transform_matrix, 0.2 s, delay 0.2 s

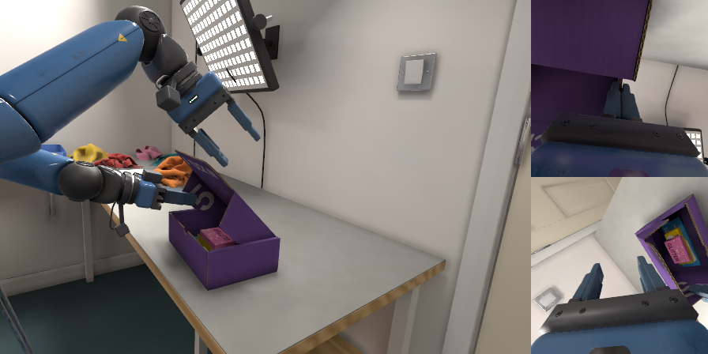R 490 -103 252, 67 -18 -72, -61 42 -67, 62. L 475 97 104, 97 -1 -25, 2 100 1, 6. Base. Camera 239 -578 311, 54 82 -20, 84 -54 7
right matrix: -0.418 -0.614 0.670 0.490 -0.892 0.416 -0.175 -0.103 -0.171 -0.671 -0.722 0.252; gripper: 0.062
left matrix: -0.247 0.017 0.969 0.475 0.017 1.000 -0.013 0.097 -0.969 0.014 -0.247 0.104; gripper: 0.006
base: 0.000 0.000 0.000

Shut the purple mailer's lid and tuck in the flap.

right matrix: -0.094 -0.815 0.571 0.487 -0.996 0.081 -0.048 -0.043 -0.007 -0.573 -0.819 0.252
left matrix: -0.247 0.017 0.969 0.475 0.017 1.000 -0.014 0.097 -0.969 0.013 -0.248 0.103; gripper: 0.000
